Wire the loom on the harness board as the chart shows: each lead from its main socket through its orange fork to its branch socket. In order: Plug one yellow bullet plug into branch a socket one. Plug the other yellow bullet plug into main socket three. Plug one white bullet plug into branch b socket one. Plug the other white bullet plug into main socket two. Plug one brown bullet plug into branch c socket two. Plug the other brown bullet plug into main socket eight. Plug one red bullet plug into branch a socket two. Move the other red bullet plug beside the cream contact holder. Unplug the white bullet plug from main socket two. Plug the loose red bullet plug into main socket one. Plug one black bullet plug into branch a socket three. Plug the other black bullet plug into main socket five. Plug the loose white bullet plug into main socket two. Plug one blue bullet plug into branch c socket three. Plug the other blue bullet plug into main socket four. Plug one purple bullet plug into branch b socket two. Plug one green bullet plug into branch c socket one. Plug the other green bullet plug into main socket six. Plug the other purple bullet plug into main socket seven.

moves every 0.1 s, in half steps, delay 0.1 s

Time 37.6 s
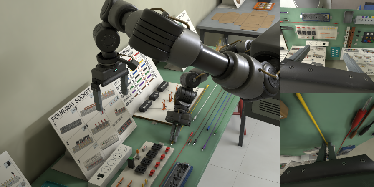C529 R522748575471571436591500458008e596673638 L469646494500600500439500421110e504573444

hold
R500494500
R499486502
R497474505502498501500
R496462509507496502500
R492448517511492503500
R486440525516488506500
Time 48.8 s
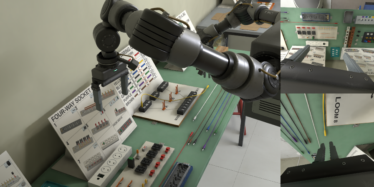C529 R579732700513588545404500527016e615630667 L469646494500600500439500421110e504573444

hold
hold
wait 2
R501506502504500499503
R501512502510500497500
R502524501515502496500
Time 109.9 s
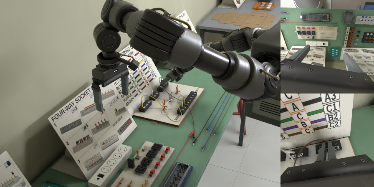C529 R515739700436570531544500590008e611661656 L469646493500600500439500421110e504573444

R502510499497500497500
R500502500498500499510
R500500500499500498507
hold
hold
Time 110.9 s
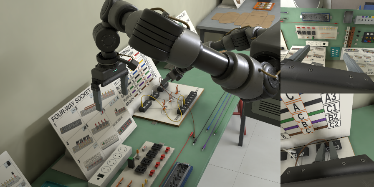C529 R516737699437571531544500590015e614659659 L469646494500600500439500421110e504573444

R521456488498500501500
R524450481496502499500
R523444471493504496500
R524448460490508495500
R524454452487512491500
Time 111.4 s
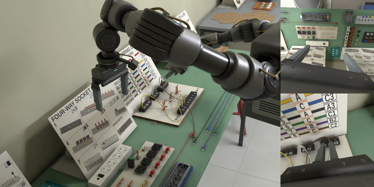C529 R522724693439573530547503588015e624651666 L469646494500600500439500421110e504573444

R523464441482514488500
R519476430477516486500
R521486421475520484500
R519494415474522482500
R519498413474524481500
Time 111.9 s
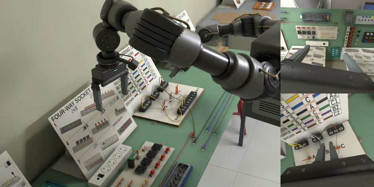C529 R528718675452585524561512578015e622647667 L469646494500600500439500421110e504573444

R521500413472524481500
R521500413472522483500
R521502413472522483500e457492481
R520506411472522481500e455480482
R520506409472524481500e456470484
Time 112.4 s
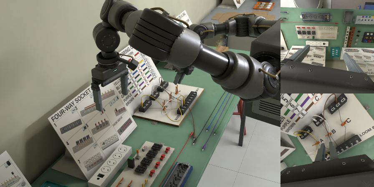C529 R533718653469595510577519561015e612645663 L469646494500600500439500421110e504572444

R518508410472524481500e458472483
R520508409472522481500e462474484
R520510409472522481500e466478483
R520510411472522481500e470480484
R520512411472524481500e474496482 L502500499
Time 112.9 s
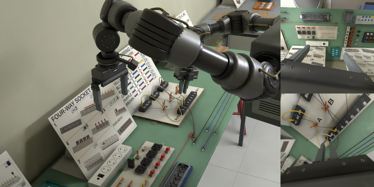C529 R538720630485598492590518539015e603639659 L469646494500600500439500421110e504572444

R520512411472524483500e477504484
R518514412472522483500e481508485
R518514412472522483500e483518484
R518518412472522483500e489532484
R516520418473520485500
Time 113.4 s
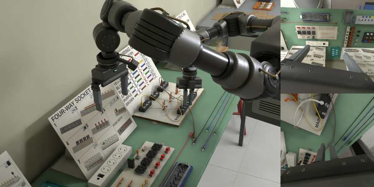C529 R543724607495595470598510516015e598642655 L469646494500600500439500421110e504573444

R516524425475518486500
R513524438480516489500
R510524447485514490500
R505520461488510493500
R505518474492506494500
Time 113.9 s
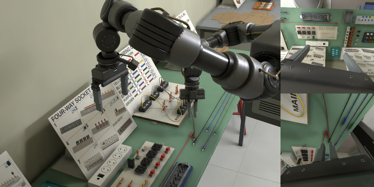C529 R546730592500589455600501501015e598653651 L469646494500600500439500421110e504573444

R504514486495504497500
R503510495
R500506500
hold
hold
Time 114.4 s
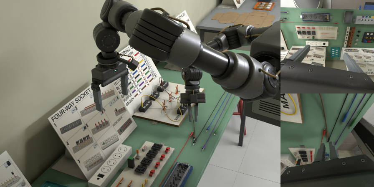C529 R546732590500588453600500500015e598655650 L469646494500600500439500421110e504573444

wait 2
R501504498496502501500
R503512495492506500500
R504522493485510500500
R503530489480512502500
R504538484478514502500
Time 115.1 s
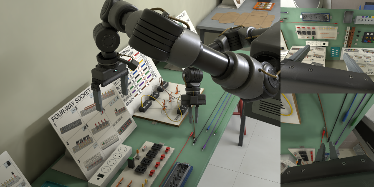C529 R547735589497585447600500495015e602660651 L469646494500600500439500421110e504573444

R503542482480514502500
R501542483486510502500
R500538485492506502500
R499530490496502501500
R501524496
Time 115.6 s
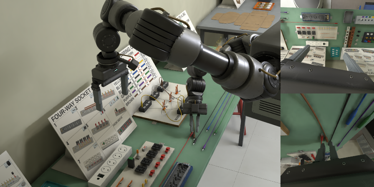C529 R547746585491577437599500486015e607670649 L469646494500600500439500421110e504573444

R499516498
R501514502
R501516504501502498486
hold
hold
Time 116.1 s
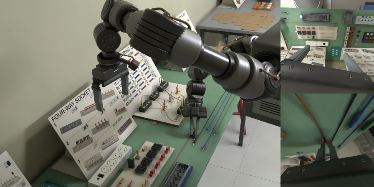C529 R547747584491576435599501486014e607671648 L469646494500600500439500421110e504573444

hold
hold
R507514504 L499498504
hold
hold
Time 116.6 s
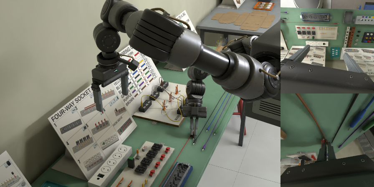C529 R546747584490576435599501486006e607671648 L469646494500600500439500421110e504573444

hold
R501500502500500500500
hold
hold
R500506500
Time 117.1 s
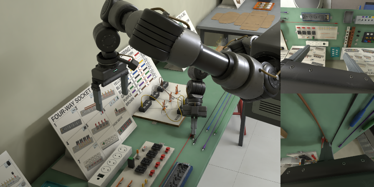C529 R546746584490575435599501486000e607671648 L469646494500600500439500421110e504573444

R500500500500500500500
hold
hold
L500500500
R500500500500500500515
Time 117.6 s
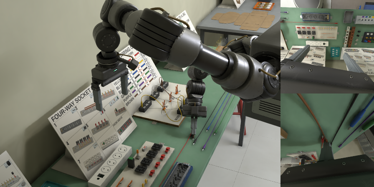C529 R546746584490575435599501486000e607671648 L469646494500600500439500421110e504573444

hold
hold
hold
hold
R504502501502500499500
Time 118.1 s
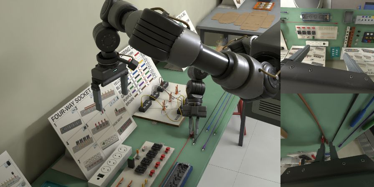C529 R546746584490575435599501486015e607671648 L469646494500600500439500421110e504573444

R507502502503500497500
R507494502503500497500
R502476501
R502474499
hold
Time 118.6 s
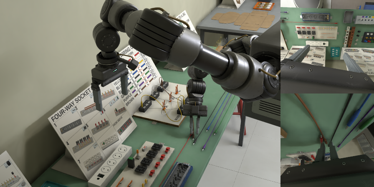C529 R547744584491577436599500486015e608669650 L469646494500600500439500421110e504573444

hold
hold
R499496502502500499500
R499490502506500498500
R501482504510500497500
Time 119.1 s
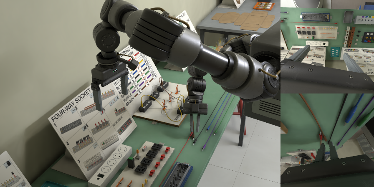C529 R547743585491577437599500486015e607668650 L469646494500600500439500421110e504573444

R502476506512500499500
R502474506516500498500
R500472506516500498500
R502472506516500498500
R502472508514500498500
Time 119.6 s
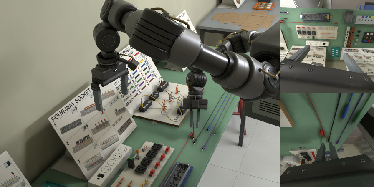C529 R547736586492584447599500486015e604662651 L469646494500600500439500421110e504573444

R502480506512500499500
R501486504508500500500
R500494500504500499500
R500498500
hold
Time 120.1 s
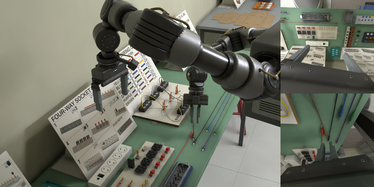C529 R547732587493588454599500485015e602659651 L469646494500600500439500421110e504573444

hold
hold
R500506500496500501500
R499512498490500501500
R498524499484500502500
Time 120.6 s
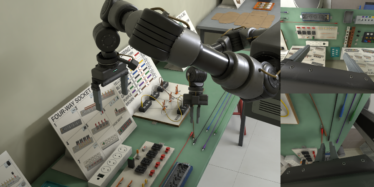C529 R547733587493588452599500485015e603660652 L469646494500600500439500421110e504573444

R497532497480500504500
R498540492478500504500
R497544490480500504500
R497542490486502502500
R497538490492502500500
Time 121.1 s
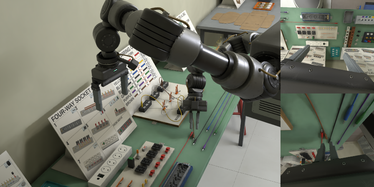C529 R546742585491578438599500486015e607669649 L469646494500600500439500421110e504573444

R498528494
R499522496
R500514500
R501514502502500499486
R501514504
